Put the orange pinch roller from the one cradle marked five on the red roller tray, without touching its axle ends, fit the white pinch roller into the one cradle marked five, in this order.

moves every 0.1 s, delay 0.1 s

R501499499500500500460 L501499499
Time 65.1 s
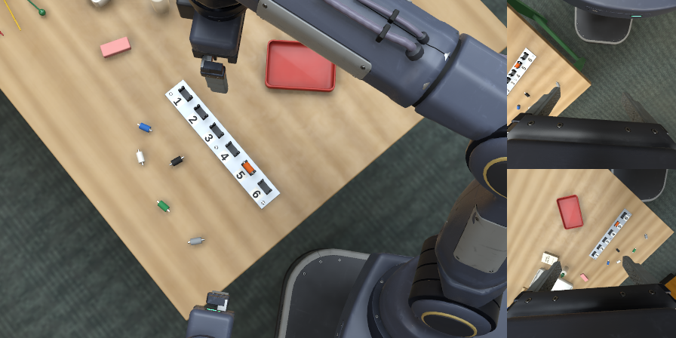C582 R492659312500600500483500401110e558607270 L486680218500600500483500401110e522605151

R501502497500501499460
R502507494499503498460
R503517488497506495500
R505526482496509493460
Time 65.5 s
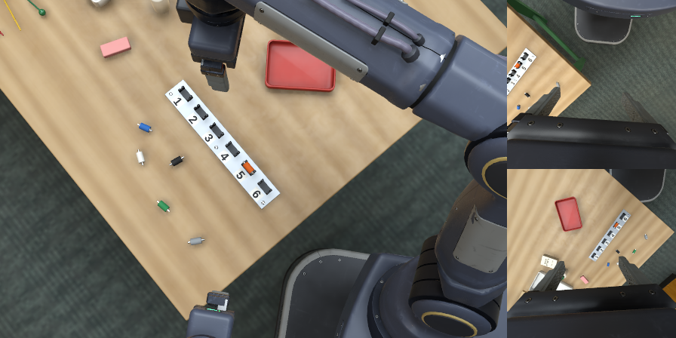C582 R492661311502600499480499402088e558607270 L486680218500600500483500401110e522605151

R506534478495512491460
R506538476494514489460
R506538475493514489470
R506538474493514489500
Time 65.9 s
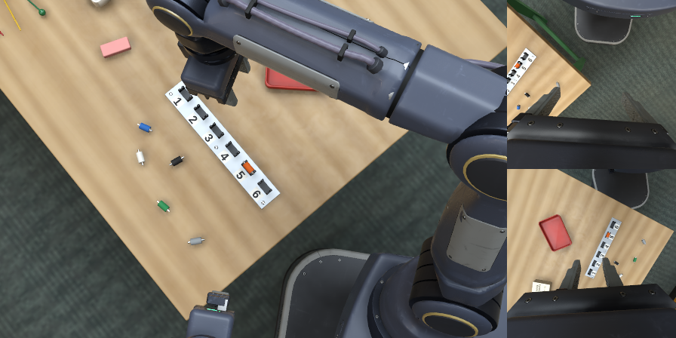C582 R494678300517598487460495409024e553608272 L486680218500600500483500401110e522605151

R506538475494514489500
R505540474494514489500
R506538475494514489500
R506536476494514490500
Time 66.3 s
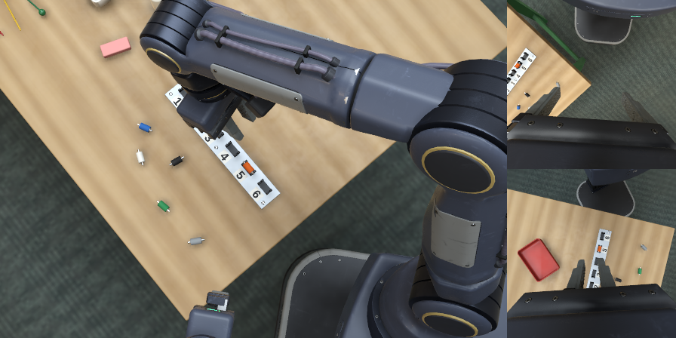C582 R496693291528593476444495418022e547610273 L486680218500600500483500401110e522605151

R504530480494513491500
R503525484495512491500
R502526488496510492500
R502531490496508494500
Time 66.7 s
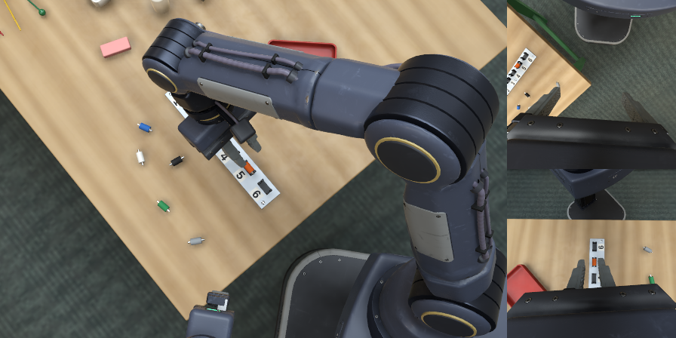C582 R497706284535586462429498430022e539615276 L486680218500600500483500401110e522605151

R502529493497506496500
R502522495498504497500
R501511498499502499500
hold
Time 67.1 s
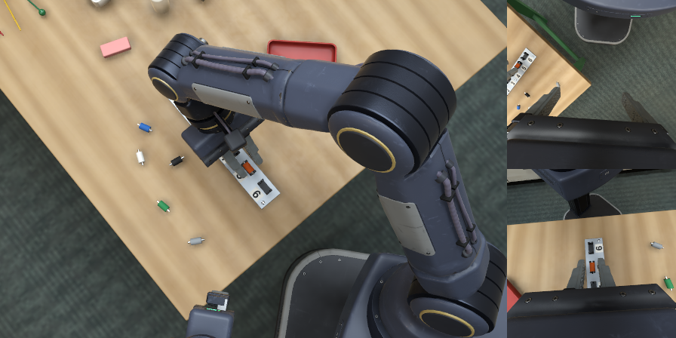C582 R498717281537582456423500436022e532620279 L486680218500600500483500401110e522605151

hold
hold
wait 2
R501498498
hold
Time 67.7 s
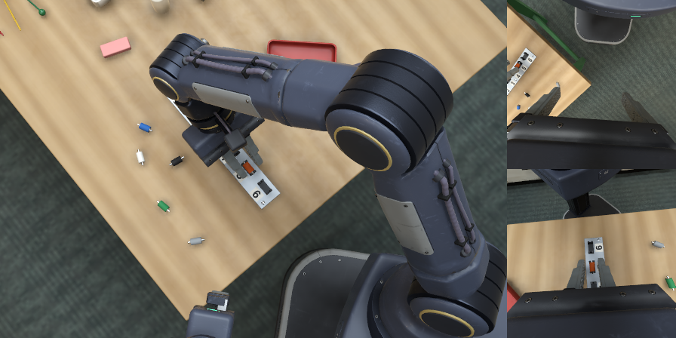C582 R498718282536582456423500436022e531620279 L486680218500600500483500401110e522605151

hold
R501500499
R501505499
R501510499
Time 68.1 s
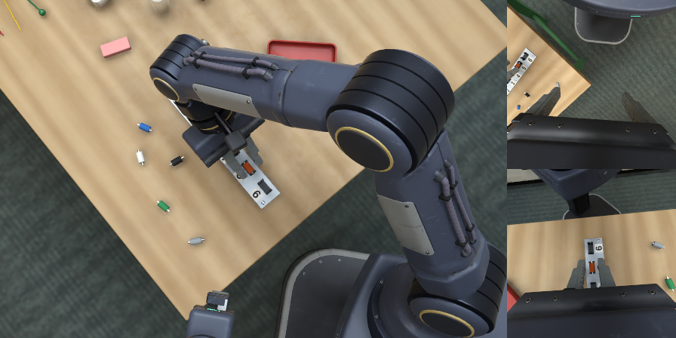C582 R498718281536582456423500436022e531620279 L486680218500600500483500401110e522605151

R500512499
R500510499
R501506499
hold
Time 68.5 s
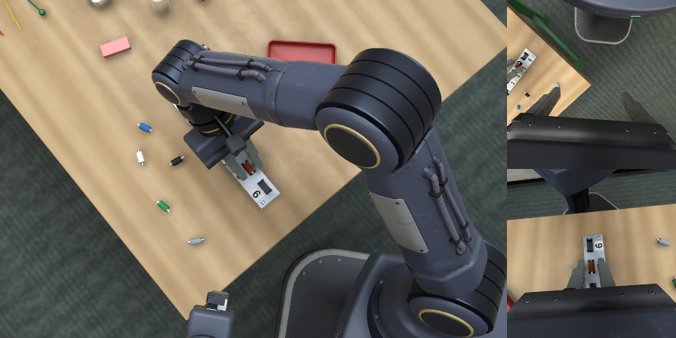C582 R498723281536582456423500436022e529622280 L486680218500600500483500401110e522605151

hold
R500498499501500499486
hold
R501499499500500500500
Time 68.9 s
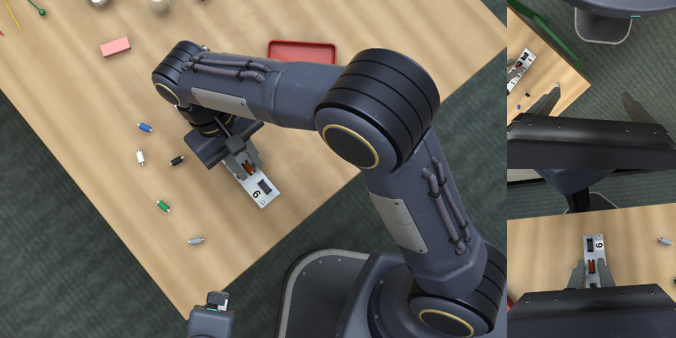C582 R498723281537582456423501436022e529623280 L486680218500600500483500401110e522605151

hold
hold
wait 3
R500494499
R501487500
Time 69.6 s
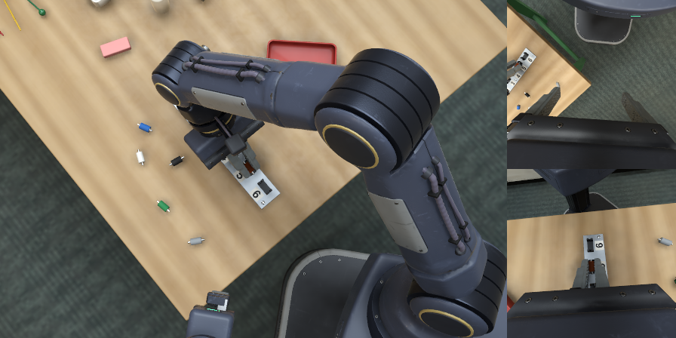C582 R498723281537582456423500436010e529622280 L486680218500600500483500401110e522605151

R502476503
R505470508
R511475520500502500500
R518484532500504500500
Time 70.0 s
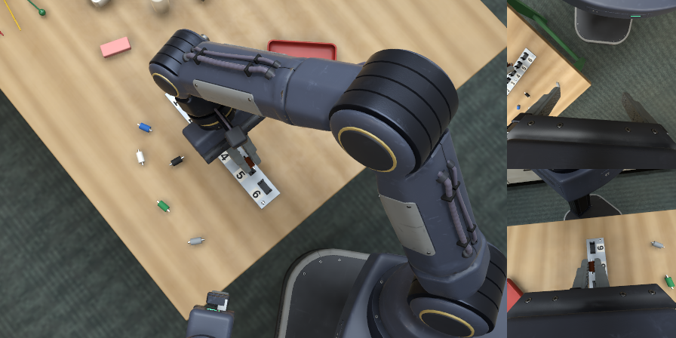C582 R499713284537582456423500436010e534619279 L486680218500600500483500401110e522605151

R522492540500504500500
R524496544500504500500
R524498545500504500500
R524499545500504500500
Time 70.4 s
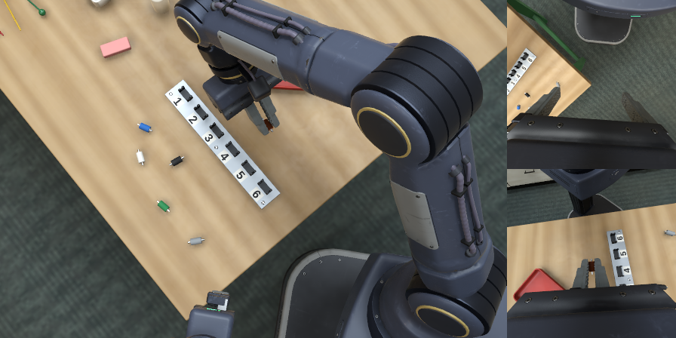C582 R507710299534582454419500441010e537619283 L486680218500600500483500401110e522605151

R524500544500505499500
R523502542501505499500
R519510536501504500500
R514517526500503500500
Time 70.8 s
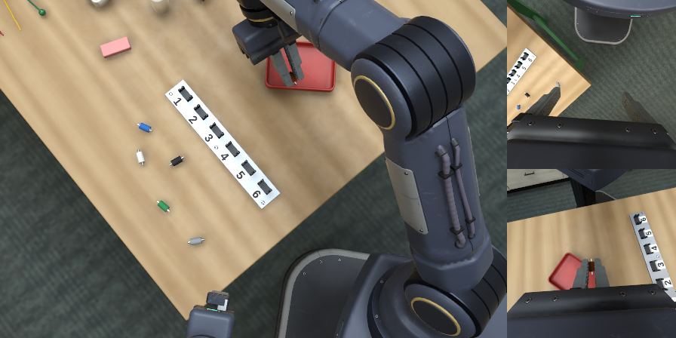C582 R517710318531582451415500447010e538625290 L486680218500600500483500401110e522605151

R508518513500503500500
R504514504
R501507499
hold
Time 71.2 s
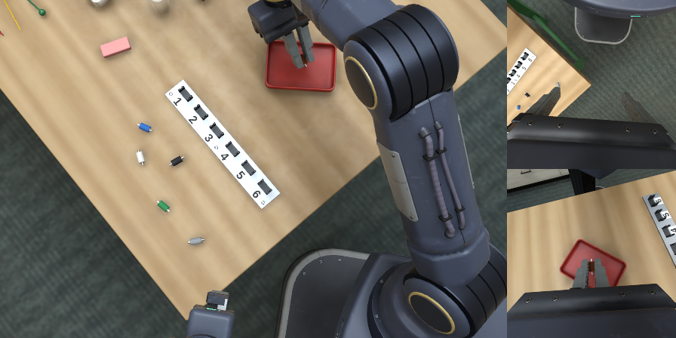C582 R521717326529582450413500450010e537631295 L486680218500600500483500401110e522605151

hold
hold
R501502499
R501506499
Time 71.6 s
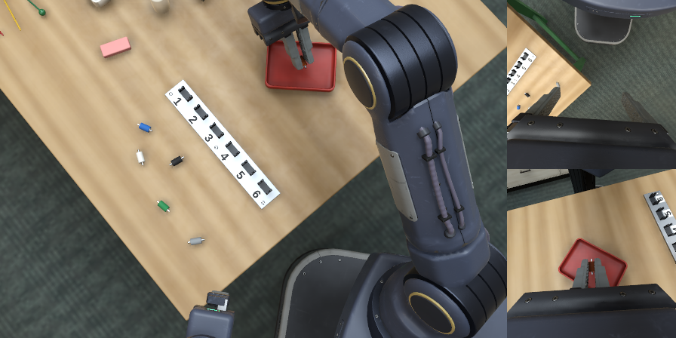C582 R521718326529582450413500450010e537631295 L486680218500600500483500401110e522605151

R501510499
R500510499
R500508499
R501505498500500500513
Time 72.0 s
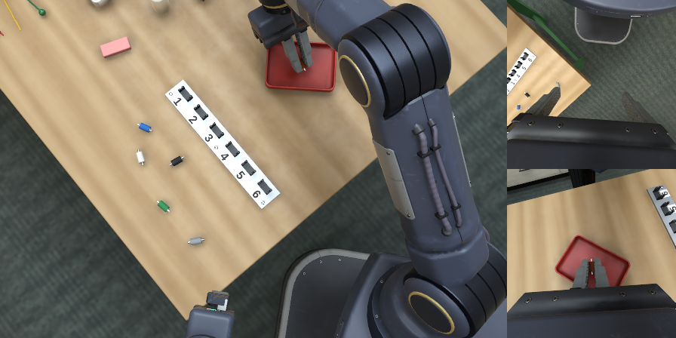C582 R520722326529582450413500450010e536632296 L486680218500600500483500401110e522605151

R501503498
hold
hold
hold
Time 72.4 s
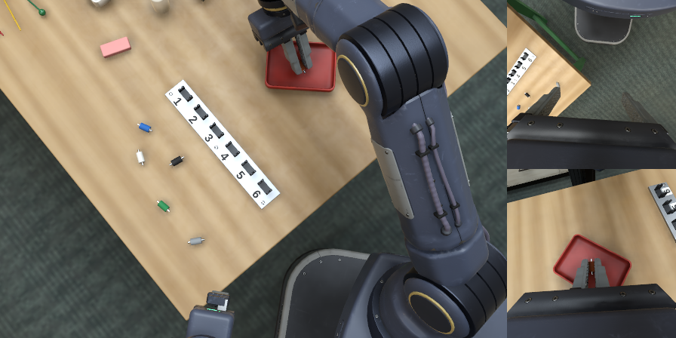C582 R521723325529582450413500450017e535633296 L486680218500600500483500401110e522605151

hold
hold
hold
R501492500
R500485499
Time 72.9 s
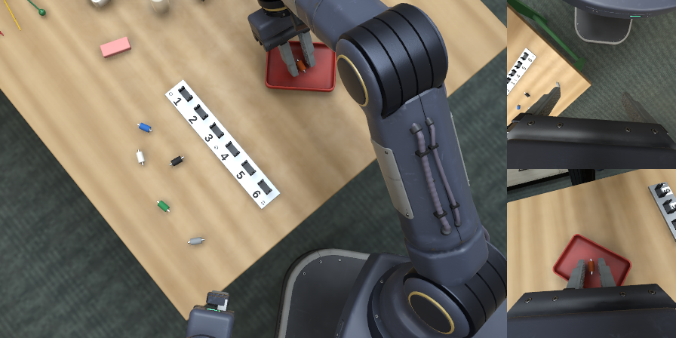C582 R521723325529582450413500450023e535633296 L486680218500600500483500401110e522605151

R496473496501501500500
R489466492501502500500
R476471484501503501500
R462485477501504501500
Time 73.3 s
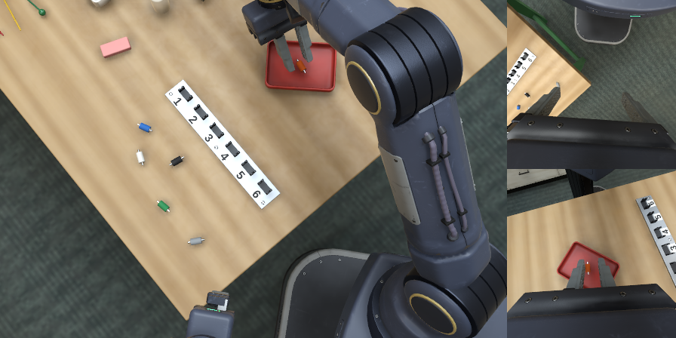C582 R517712324528582451412501452023e537629293 L486680218500600500483500401110e522605151

R454494472501504501500
R453499472501503501500
R453500472502503501500
R453500471502504501500
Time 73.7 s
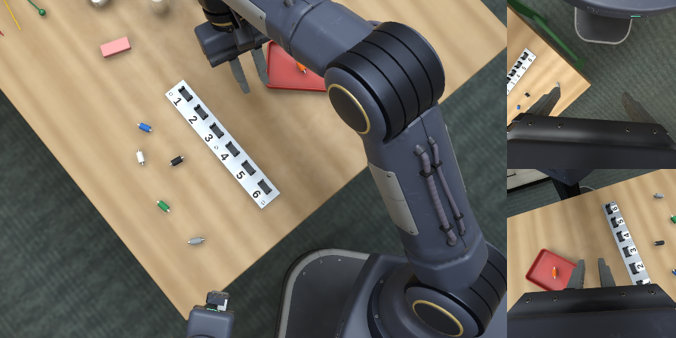C582 R497710313524584451410500456023e532627289 L486680218500600500483500401110e522605151

R454499471501504501500
R454499472501503501500
R452500471501503501500
R453500471501504501500
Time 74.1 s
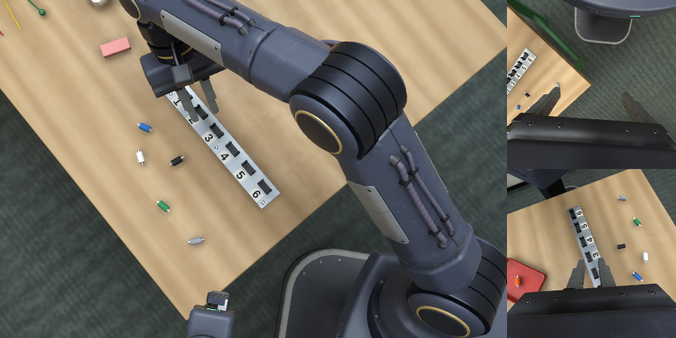C582 R477710301521585452408501461023e523630285 L486680218500600500483500401110e522605151

R453501471501504501500
R455503473502504501500
R463511477502504501500
R473518483501504501500
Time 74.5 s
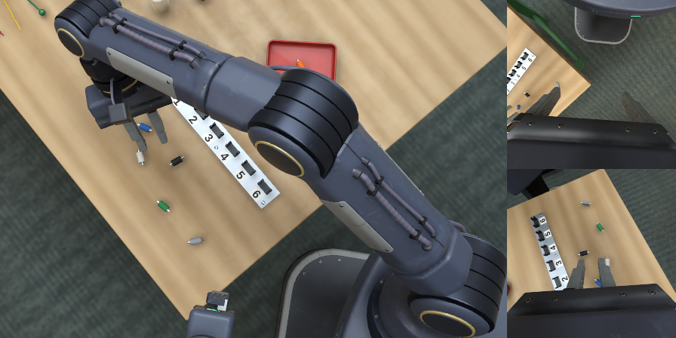C582 R457712290518586452406501466023e513636281 L486680218500600500483500401110e522605151

R485520490501503501500
R494516496
R500508498
hold
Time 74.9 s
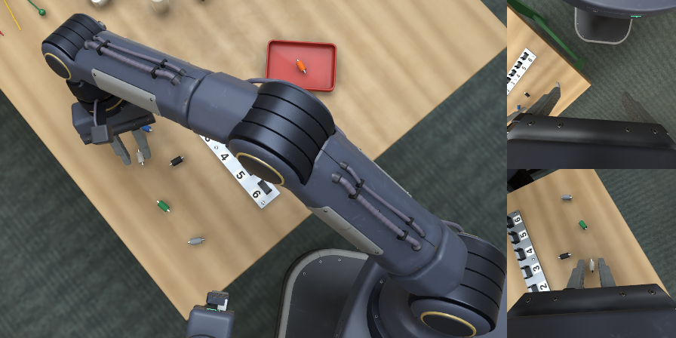C582 R452719286516587453405501469023e508642279 L486680218500600500483500401110e522605151

hold
hold
R501504500
R501509500
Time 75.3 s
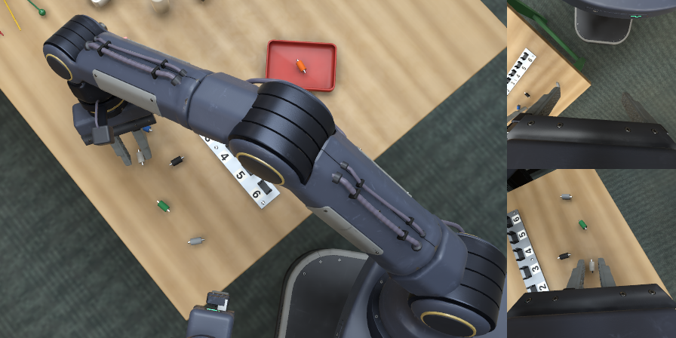C582 R452720286516587453405500469023e508642279 L486680218500600500483500401110e522605151

R501512500
R501510499
R501505499
hold
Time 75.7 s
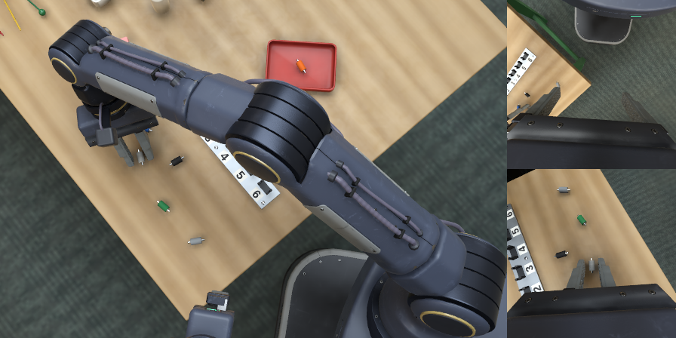C582 R452724286516587453405501469023e507644280 L486680218500600500483500401110e522605151

hold
R501499499500500501485
hold
hold
hold
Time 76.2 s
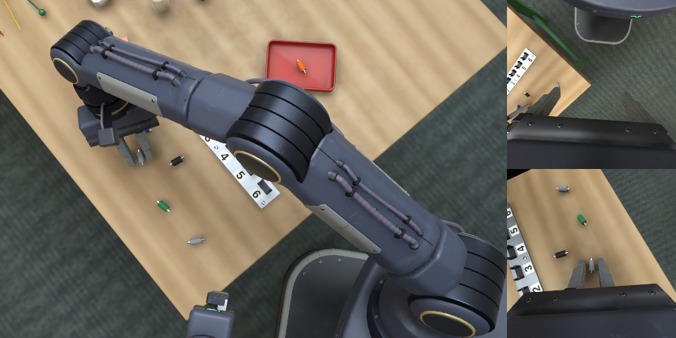C582 R452725286515587453405500469013e507644280 L486680218500600500483500401110e522605151

hold
hold
R501492499
R502484499500498500500
R508473498500497500500
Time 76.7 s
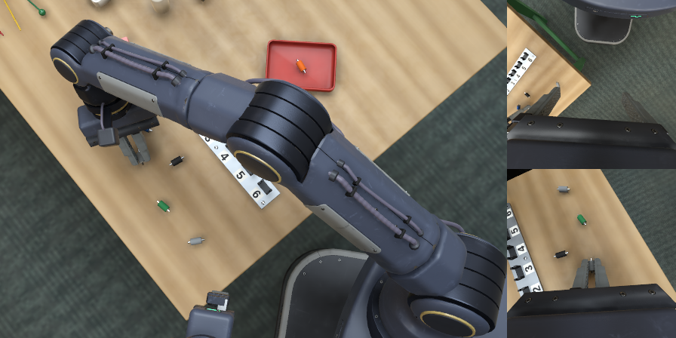C582 R452724286515587452405500469010e507643280 L486680218500600500483500401110e522605151

R517468497500495500500
R533475496500492500500
R548487494500488500500
R557494493500487500500
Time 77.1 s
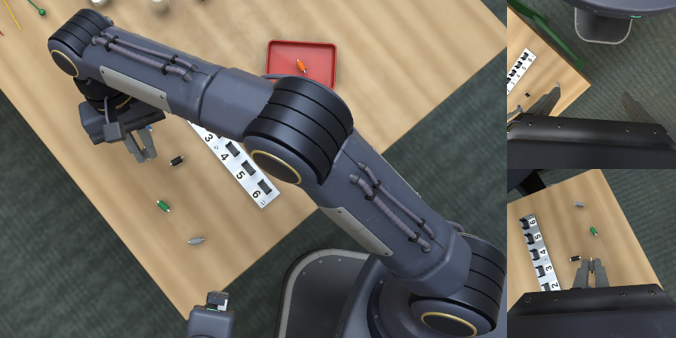C582 R459713286519587454407500462010e513634278 L486680218500600500483500401110e522605151

R558497493500488499500
R558499494500489499500
R556500494500489500500
R545507495501490500500
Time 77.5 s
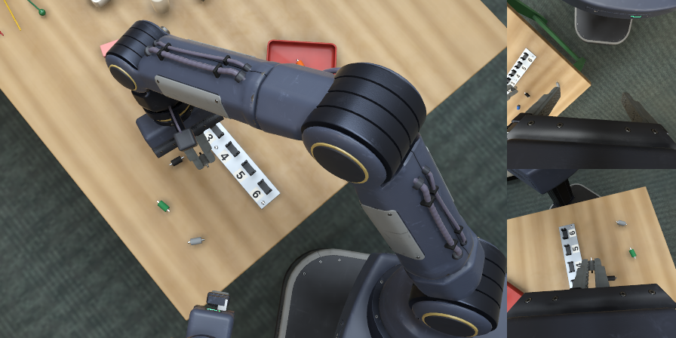C582 R483712283527587458416500446010e528621277 L486680218500600500483500401110e522605151

R534515496501492499500
R518518498500495499500 L500500499
R508515500500497500500
R502509499
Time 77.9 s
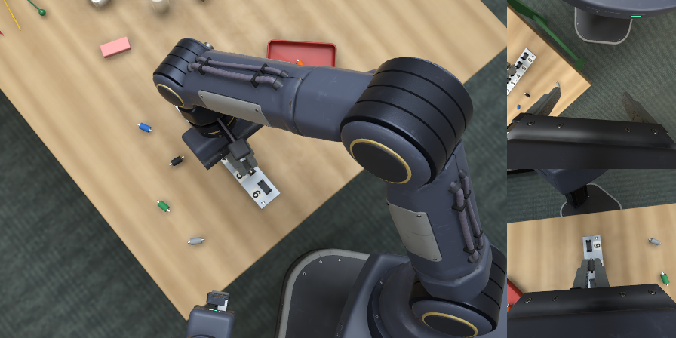C582 R497717282531587461422500437010e534617276 L486680218500600500483500401110e522605151

hold
hold
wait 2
R501500500
R501502500
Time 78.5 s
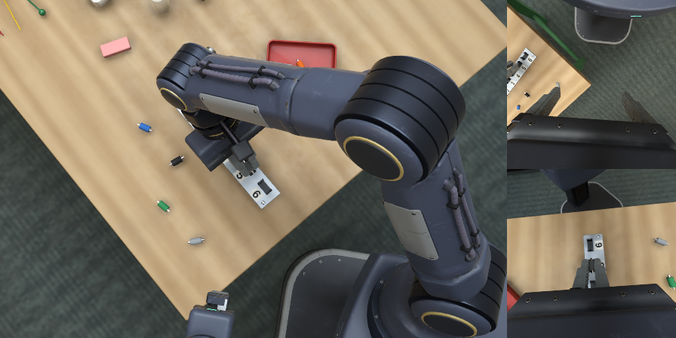C582 R498720282532587462423500436010e533618277 L486680218500600500483500401110e522605151

R501503499
R501503499
R501504499
R501505499
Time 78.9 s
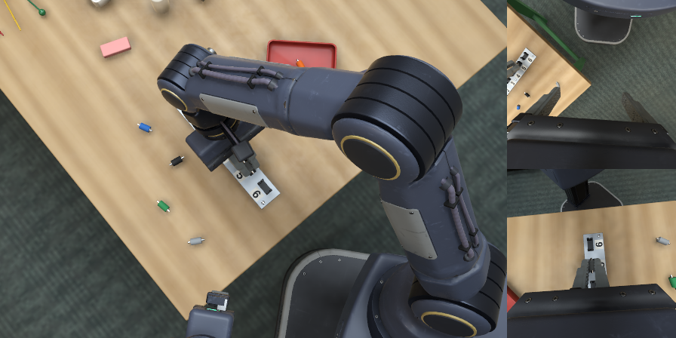C582 R498721282532587462423500436010e532618277 L486680218500600500483500401110e522605151

R500505499
R501505499
R501503499
R501499499
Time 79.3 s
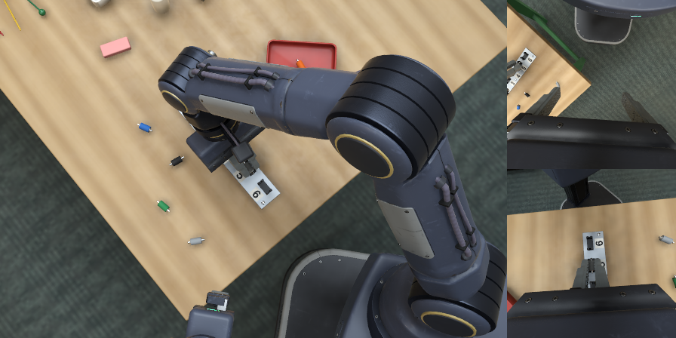C582 R498723282532587462423500436010e531619278 L486680218500600500483500401110e522605151

hold
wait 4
R501499499500500500513
hold
hold
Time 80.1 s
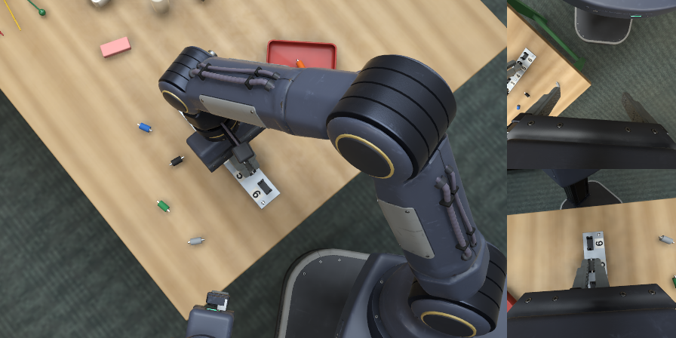C582 R498723282532587462423500436010e531619278 L486680218500600500483500401110e522605151

hold
hold
R500494499
R500487499500500500537
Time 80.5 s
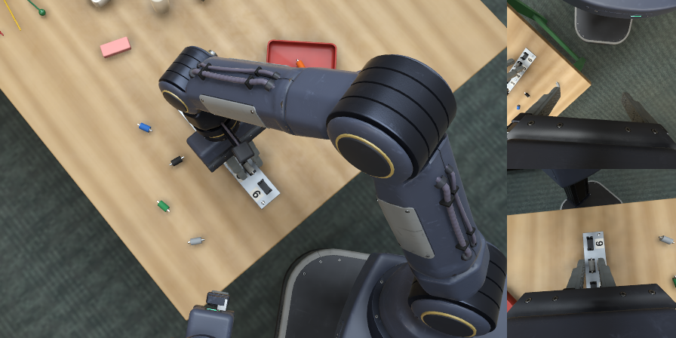C582 R498723282532587462423500436023e531619278 L486680218500600500483500401110e522605151

R499474501
R497461503
R495453505
R494451507
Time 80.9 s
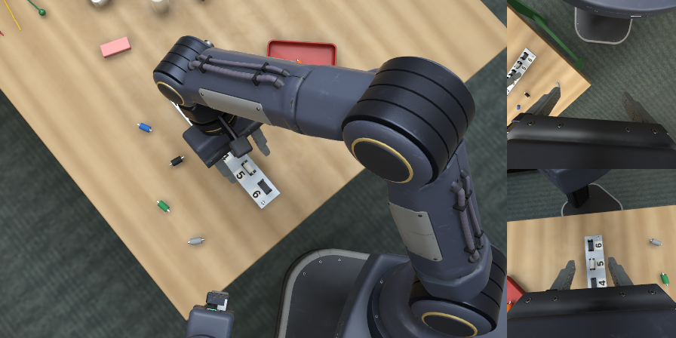C582 R497713282532587462423500436060e535616276 L486680218500600500483500401110e522605151

R495460506
R497473504
R499486502
hold
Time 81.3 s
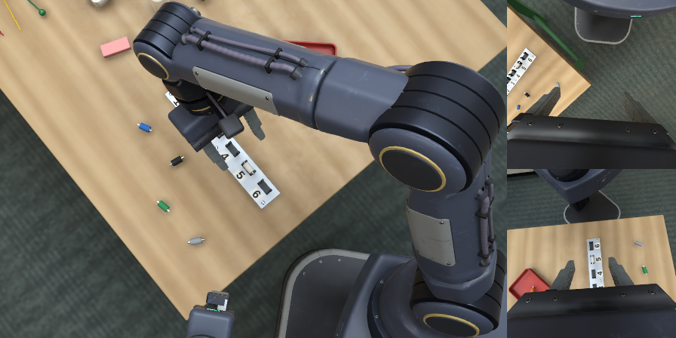C582 R495697285531587462423500436060e539613274 L486680218500600500483500401110e522605151

hold
hold
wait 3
R501500499
hold
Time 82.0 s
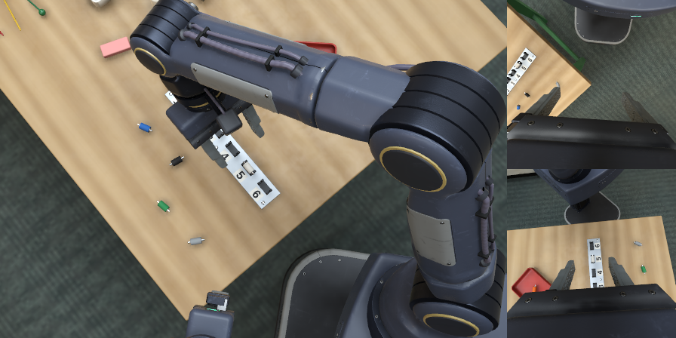C582 R495696286532587462423500436060e539613274 L486680218500600500483500401110e522605151

hold
hold
hold
hold
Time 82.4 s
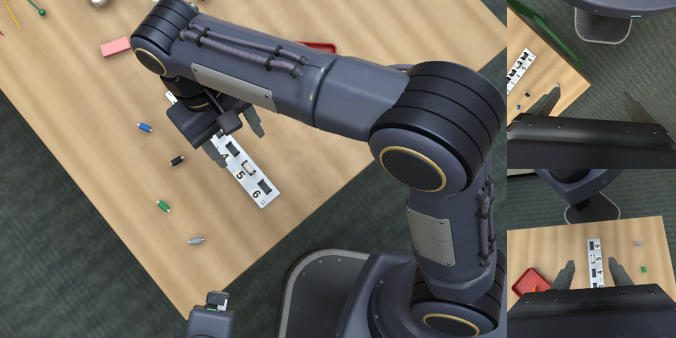C582 R495696286532587462423500436060e539613274 L486680218500600500483500401110e522605151

hold
hold
hold
hold
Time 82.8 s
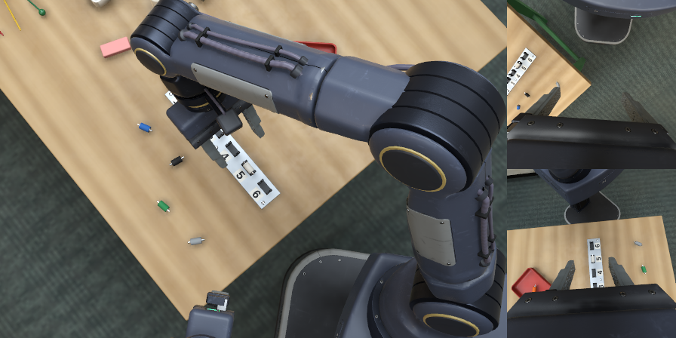C582 R495696286532587462423500436060e539613274 L486680218500600500483500401110e522605151

done
